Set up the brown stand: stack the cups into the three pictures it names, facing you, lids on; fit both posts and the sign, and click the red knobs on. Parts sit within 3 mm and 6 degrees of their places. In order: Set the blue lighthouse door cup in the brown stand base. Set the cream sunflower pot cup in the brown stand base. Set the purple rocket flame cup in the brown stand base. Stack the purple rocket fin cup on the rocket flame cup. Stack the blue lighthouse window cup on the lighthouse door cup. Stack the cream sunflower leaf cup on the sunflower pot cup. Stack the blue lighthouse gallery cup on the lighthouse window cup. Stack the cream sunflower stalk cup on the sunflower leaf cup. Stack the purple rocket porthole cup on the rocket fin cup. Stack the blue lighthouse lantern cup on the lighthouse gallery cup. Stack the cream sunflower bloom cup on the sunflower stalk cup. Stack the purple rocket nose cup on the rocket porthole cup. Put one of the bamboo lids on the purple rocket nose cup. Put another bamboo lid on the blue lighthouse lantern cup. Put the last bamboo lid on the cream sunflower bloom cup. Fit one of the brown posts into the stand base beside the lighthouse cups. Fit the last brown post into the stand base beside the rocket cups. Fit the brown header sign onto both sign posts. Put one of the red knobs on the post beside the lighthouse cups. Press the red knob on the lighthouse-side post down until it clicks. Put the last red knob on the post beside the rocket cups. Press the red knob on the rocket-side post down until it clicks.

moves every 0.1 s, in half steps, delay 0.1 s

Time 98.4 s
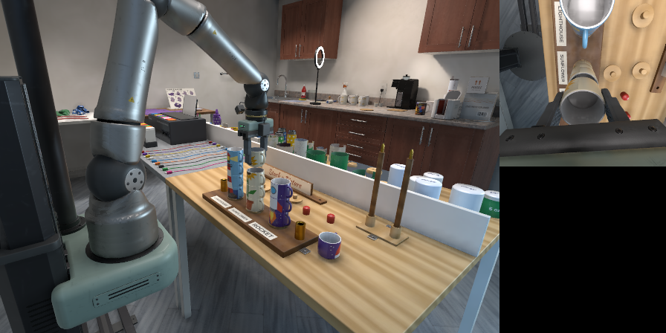C518 R507562465501600500573499568057e447458415

R499530502501504503500
R499532502
R500522500
R502512501
hold
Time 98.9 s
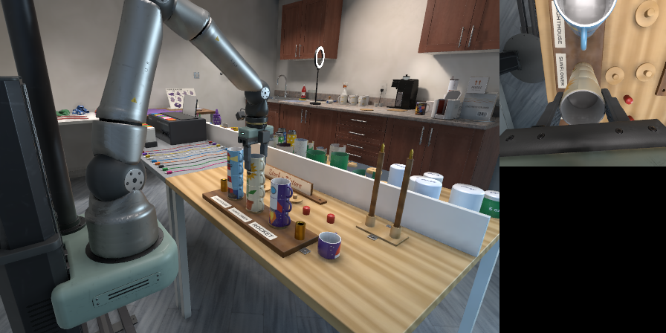C518 R507568466500600500574500567057e449459418

hold
R500502500500500500527
hold
hold
hold
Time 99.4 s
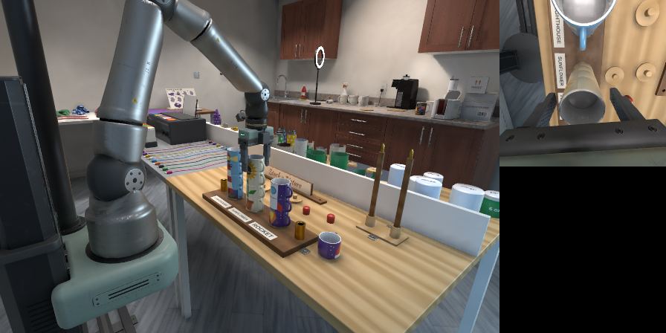C518 R508569466500600500574500567084e449459418

R500488500
R500468500
R503444495500494500500
R511422487500482500500
R525420472500464500500
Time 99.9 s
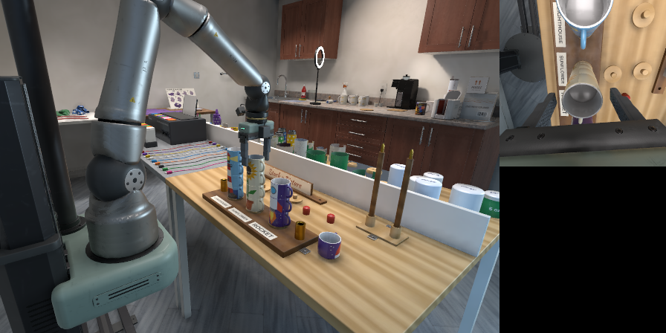C518 R508560465500600500572500569084e446457413

R540442455500442500500
R550464444500426500500
R551476441500422500500
R551486441498422499500
R551494441498422499500
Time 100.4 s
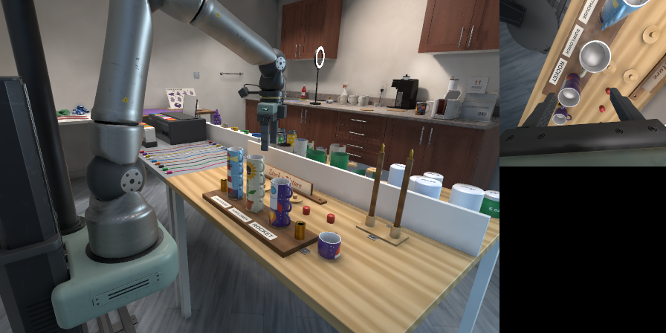C518 R518547453500600501527499596084e447456408

R551502442500422500500
R551510442500422500500
R552520443500422500500
R553530442500422500500
R551542441498422499500
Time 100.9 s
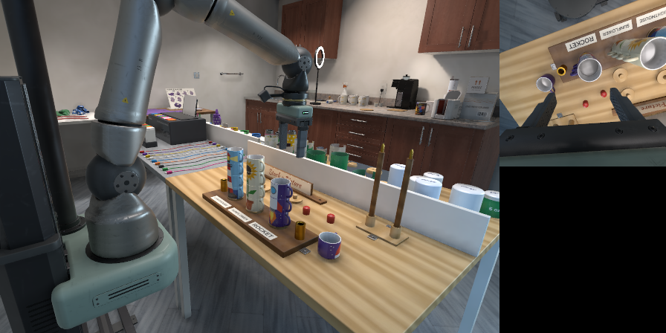C518 R533549437499600500455499589084e454458407

R551552442499422497500
R551558442501422498500
R551564441500422500500
R551574442500424500500
R549586446500426500500e570534499
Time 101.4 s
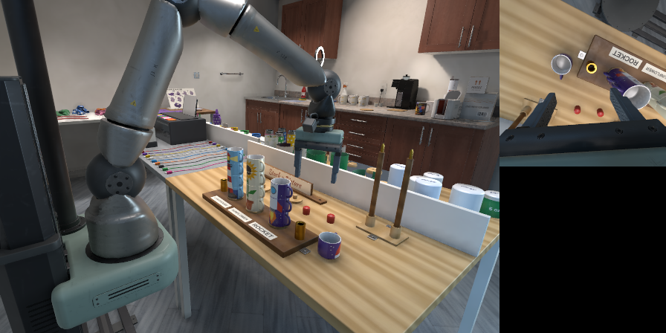C518 R547563421500600500406500535084e468462408

R537594456501440498500
R524596474499464497500
R511580487498482499500
R502556496500494500500
R500532500
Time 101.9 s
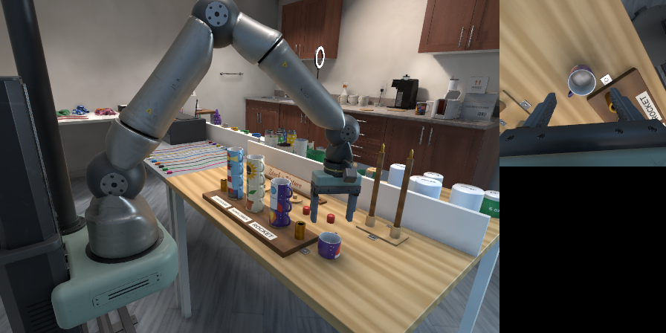C518 R556589411499600500401499490084e487473408

hold
hold
hold
hold
R500518500
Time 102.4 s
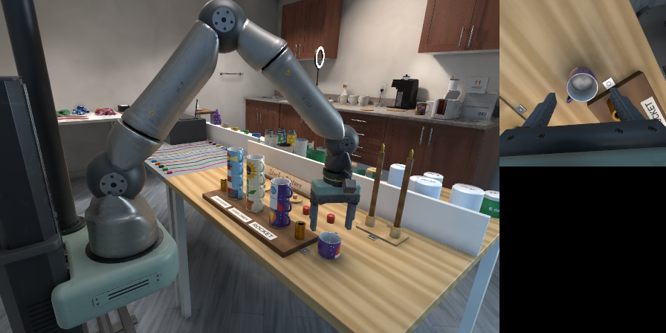C518 R556592411500600500400500490084e488474408

R499538497
R501554498
R501558498
R500552500
R500536500
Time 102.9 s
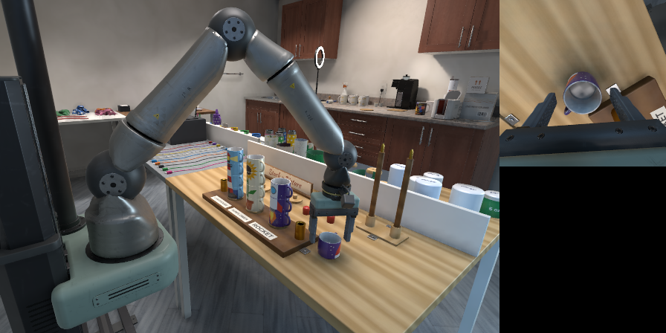C518 R556602411500600500400500491084e493478409

R500518500
R500506500
hold
hold
R500500500500500500460
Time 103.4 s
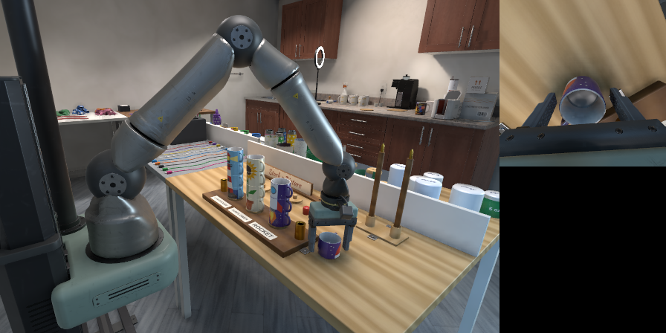C518 R556607411500600500400500490084e496481409

R500500500500500500460
R501500498500500500460
R501500498500500500490
R500488500498500499490
R500466500498500499490
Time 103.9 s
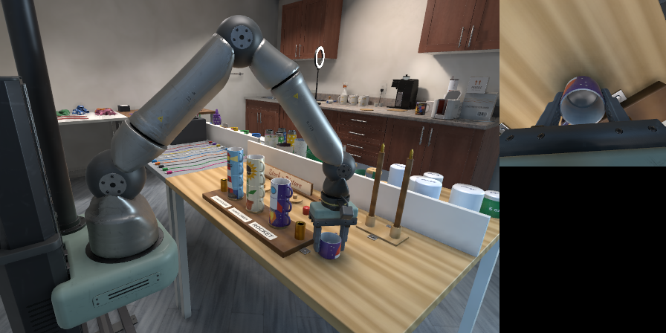C518 R556606411500600500400500490057e495480409

R497436501
R496404503500504500500
R490384511500516500500
R481376520500534500500
R470382530500552500500
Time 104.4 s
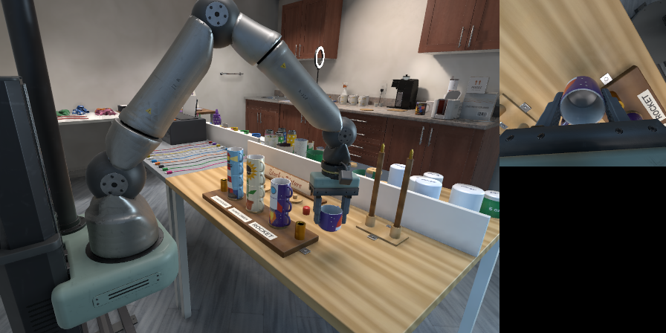C518 R554584412501600499400501499057e484471408

R460392541500568500500
R455412547502578501500
R452434548501582503500
R453458546499582502500
R452478548500584500500
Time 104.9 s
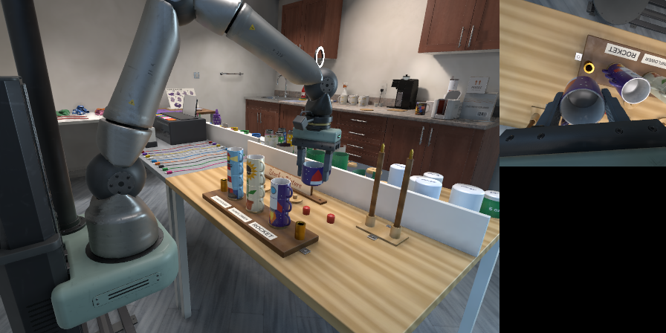C518 R543559424500600500422500563057e464461409

R452492548500584500500
R453504546500582500500
R456514545500580500500
R457520541502574501500e480500517
R467518535502560501500e485500517
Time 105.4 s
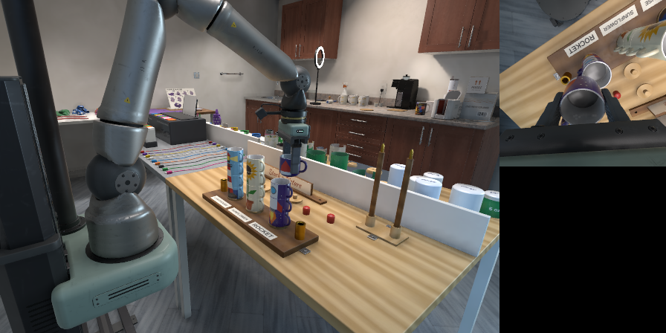C518 R530560436500600499488501599057e455458410

R476514526500542500500e491500509
R488508512500524500500
R496502505
hold
hold
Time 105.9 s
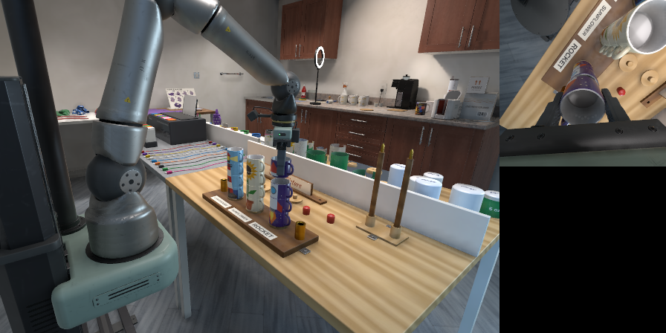C518 R525562441500600500515500599057e452458412

R500500500
R500508500
R502522501500502500500
R504528502
R502526501
R500518500
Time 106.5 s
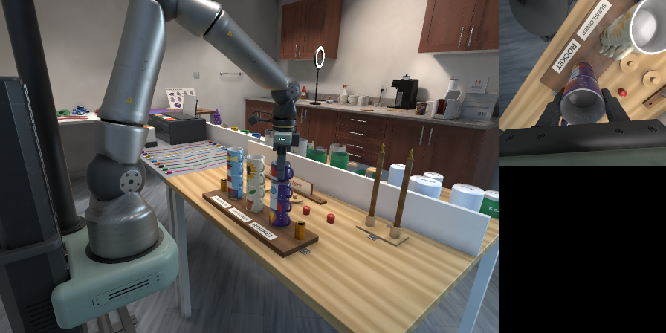C518 R526566441500600500516500599057e454459414

R500508500
hold
hold
R500502500499500502527
hold
hold
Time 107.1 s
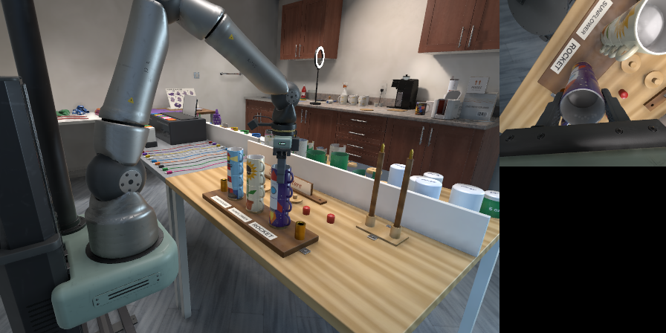C518 R526568441500600500516500599063e455460415

hold
R500488500
R500468500
R500438500
R501408503
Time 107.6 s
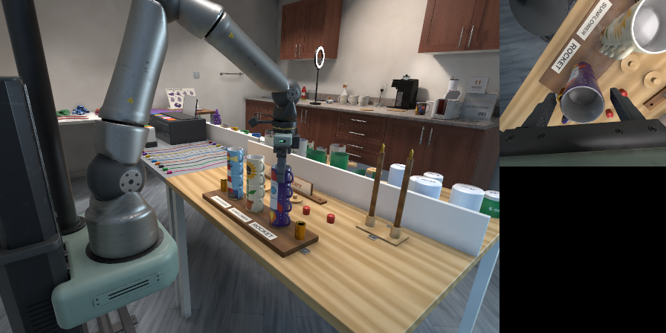C518 R526565441499600500516500599084e454459414

R508402520
R522418551
R534462581
R538520599
R539562602
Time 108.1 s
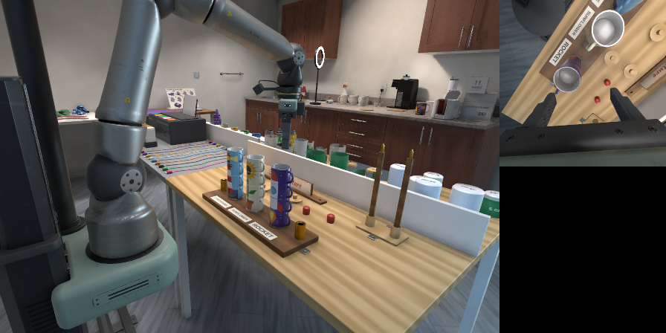C518 R530545451500600500516500599084e452459414

R539580597
R536586589501498498500
R535594587
R533600583
R531604578
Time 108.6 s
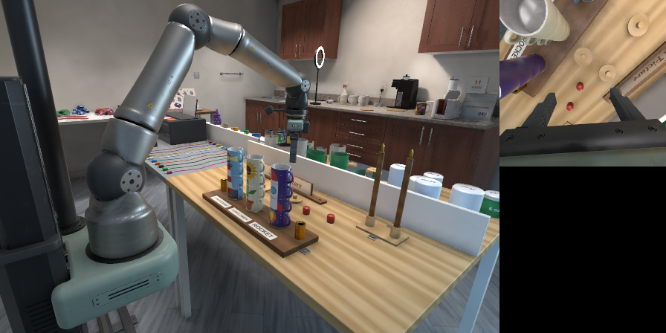C518 R540565477500600499515501599084e467472436

R528604565
R521602548
R514586531
R506562514
R501536503
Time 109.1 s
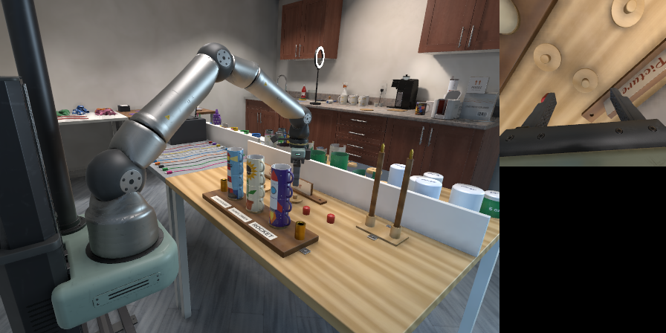C518 R546591493500600499515501599084e478490450

hold
R500504500
hold
hold
R500512500500500500460
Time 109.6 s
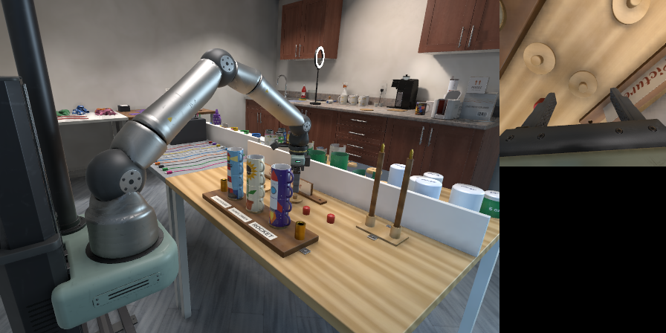C518 R546596493500600500515500599084e480493451

R500526500
R502538501
R500540500e507520512
R500534500e505518512
R500524500e504512506
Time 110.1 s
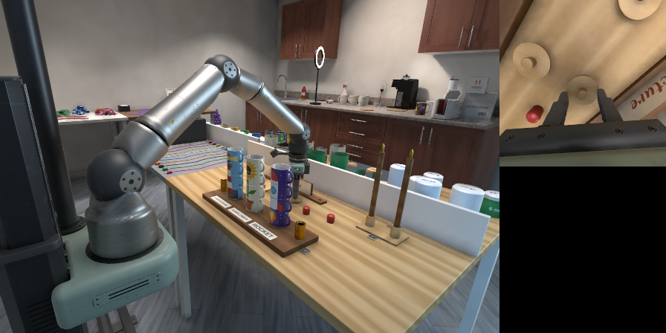C518 R546604493500600499515501599044e481496453

R500514500502498501500e504506502
R500504500
hold
hold
R500500500500500500460
R500500500500500500460
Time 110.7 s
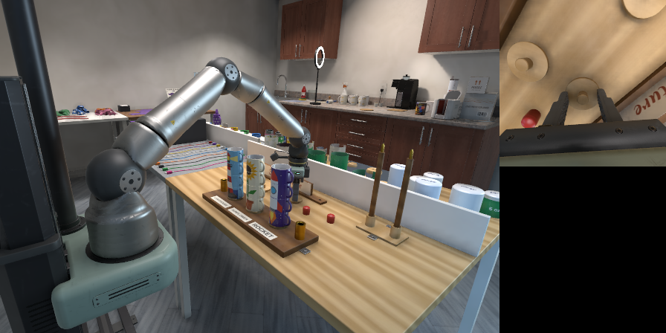C518 R546607493499600500514500599044e482498454

R500500500500500500461
hold
R500496500
R501480498
R498460495499498497500
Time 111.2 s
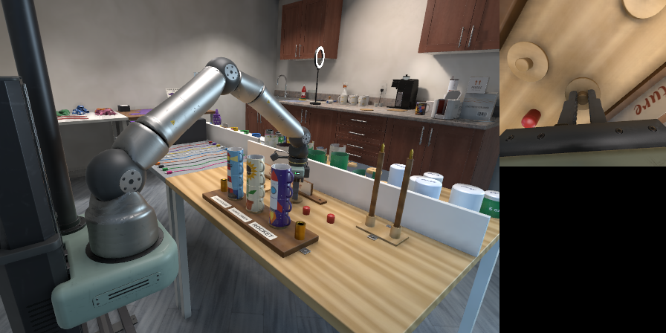C518 R546607493499600500514500599016e482498454

R491434482498492499500
R485414468500486500500
R484400456500482500500
R479396447499478502500
R478394445499476502500
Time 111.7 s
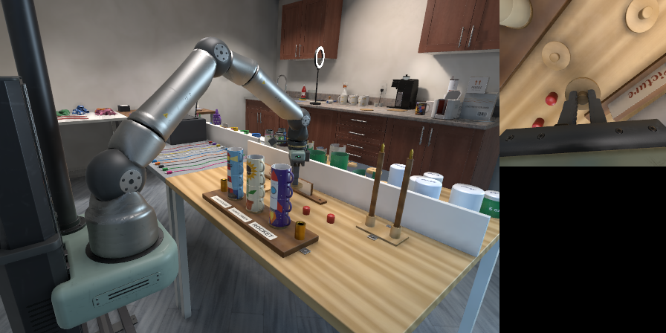C518 R544587487501600500505500600016e476484446

R477394442500476500500
R474398440498474499500
R474402436497472501500
R471408428499470502500
R468416420499466502500
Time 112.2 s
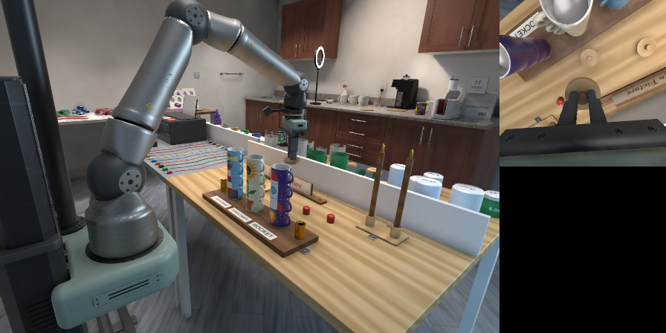C518 R537559470501600500481500598016e464467428

R463432408500460500500
R460454405500458500500
R463486413497462501500
R472516430497468501500
R486532460499482502500
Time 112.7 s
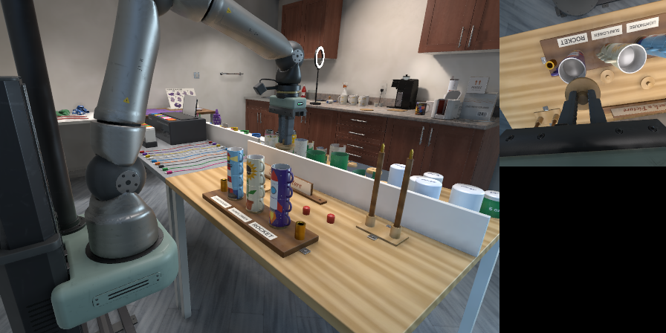C518 R527544446501600500447500585016e450457407

R495532484
R500522500
hold
R500500500
hold
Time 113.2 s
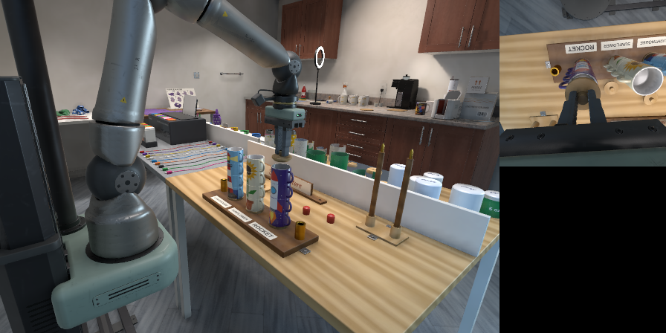C518 R525550441500600500441500580016e450456406

R500502500
R500516500
R500530500
R500532500
R500526500501500498500
R500514500
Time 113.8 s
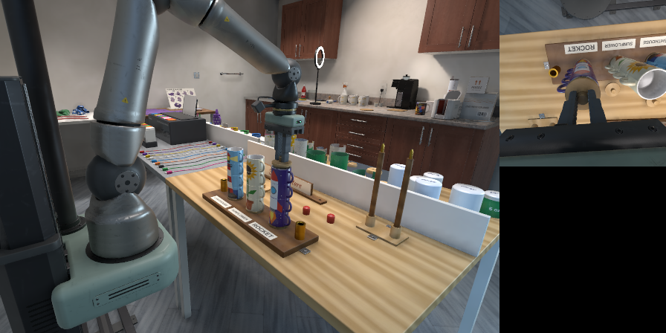C518 R525555441500600500441500581016e451457407

hold
hold
R500502500500500500528
hold
hold
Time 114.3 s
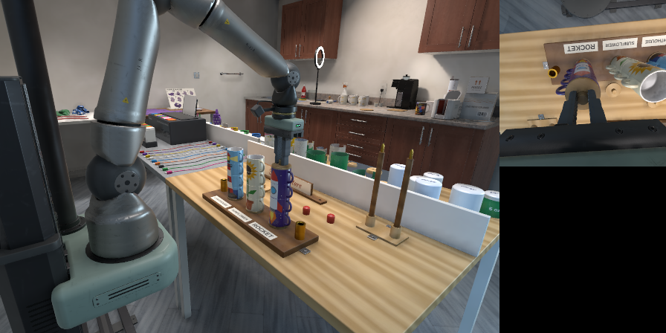C518 R525557441501600500441500581031e452457407

hold
R500488500
R500470500
R499454515
R497444543
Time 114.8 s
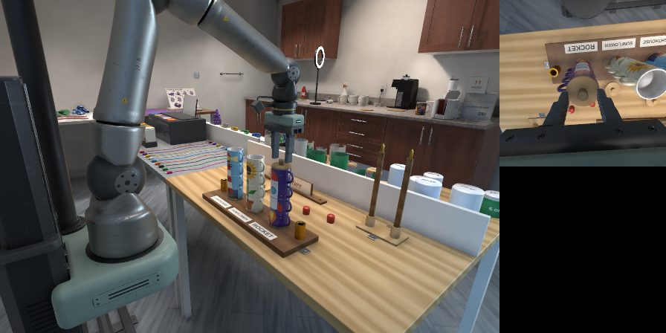C518 R525553441501600500441500581044e451457406

R493458572
R491490600
R492518616
R491532618
R489540613
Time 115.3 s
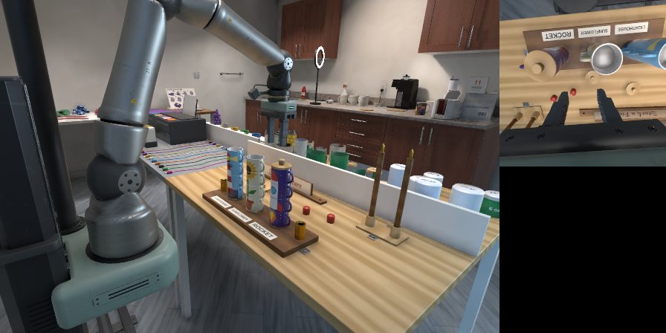C518 R523549466500600500441500581044e453459414

R490548611e525534577
R491554609
R492560607
R492564603
R492568598
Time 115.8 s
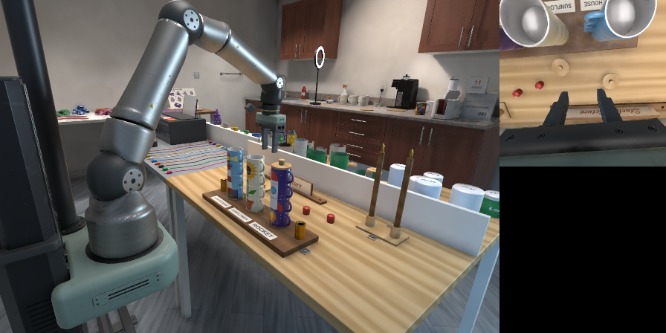C518 R520563496500600500441500581044e460469434

R492576594
R493586586
R495590564
R498590537
R498578517
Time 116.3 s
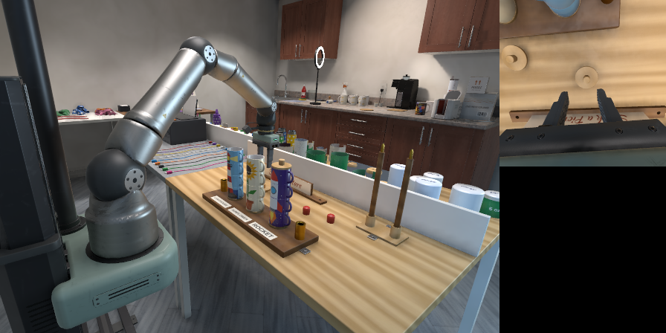C518 R518586518500600500441500581044e466485454

R499556506
R500530500
R503510499
hold
R500500500
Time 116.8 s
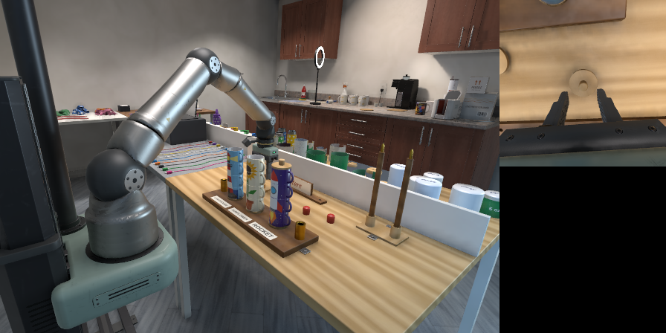C518 R518596519501600500441500581044e469492458

hold
R498508499
R498520499499498502500
R498532499
R500538500
R500536500
R500532500
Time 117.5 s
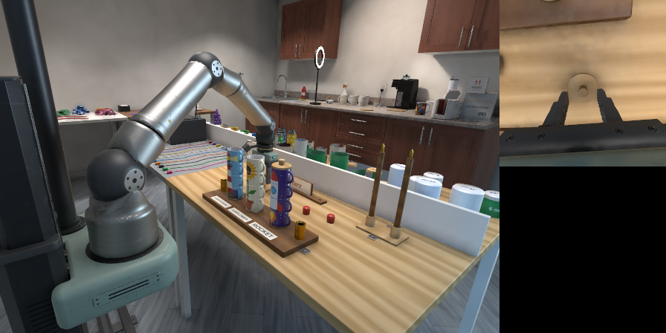C518 R518602519500600500440500580044e470495460

R500520500
hold
hold
hold
R500500500500500500460
